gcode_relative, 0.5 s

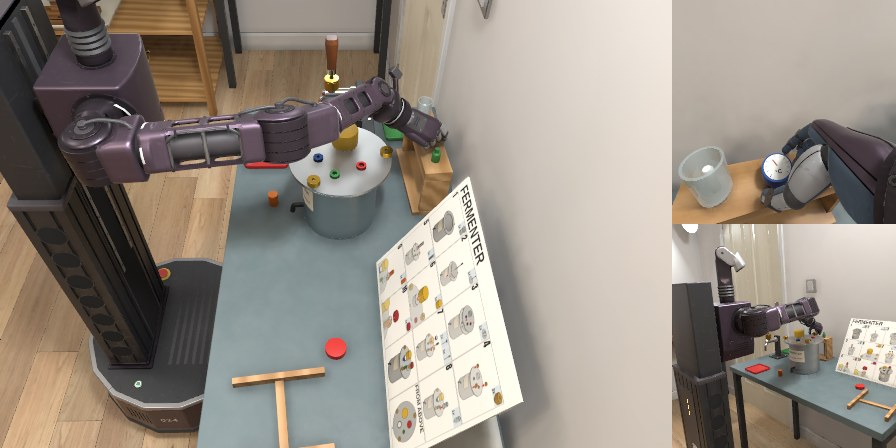R 686 99 904, 29 49 -82, 86 -50 0, 33, tips 13 8 104, 13 70 105, 5 37 62, -8 34 55, -18 33 50. Base. Camera 453 -858 1722, 2 65 -76, 100 -2 1

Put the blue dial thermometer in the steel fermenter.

G91 G1 X0.0 Y0.0 Z0.0 A0.0 B0.0 C0.0 S21.6
M100 (thumb) 0.0 7.7 0.0
M100 (index) 0.0 -9.3 0.0
